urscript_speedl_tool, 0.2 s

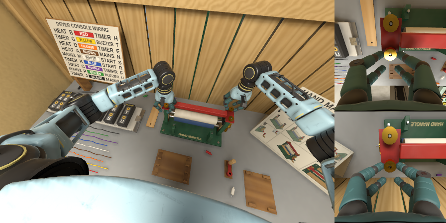R 332 530 381, 0 100 0, -97 0 23, 23, tips 19 -20 131, 19 19 131, -19 17 130, -19 -17 130. L -11 529 369, 1 100 0, 97 0 -23, 24, tips 18 20 131, 19 -20 131, -19 -18 131, -19 18 131. Base. Camera 1549, 0 84 55, 100 0 0

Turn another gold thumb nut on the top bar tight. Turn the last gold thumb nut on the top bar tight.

speedl(in_tool([-0.001, 0.004, 0.002, 0.00, 0.00, -0.12]), a=5) # right
rq_move(241) # right
set_thumb([0.000, 0.024, -0.010]) # right
set_index([0.000, -0.038, -0.014]) # right
set_middle([0.000, -0.037, -0.014]) # right
set_ring([0.000, 0.034, -0.014]) # right
speedl(in_tool([-0.002, 0.001, -0.001, 0.01, -0.01, -0.11]), a=5) # left
rq_move(241) # left
set_thumb([0.000, -0.032, -0.012]) # left
set_index([0.000, 0.043, -0.017]) # left
set_middle([0.000, 0.045, -0.017]) # left
set_ring([0.000, -0.041, -0.018]) # left
set_base([0.000, 0.000, 0.00])
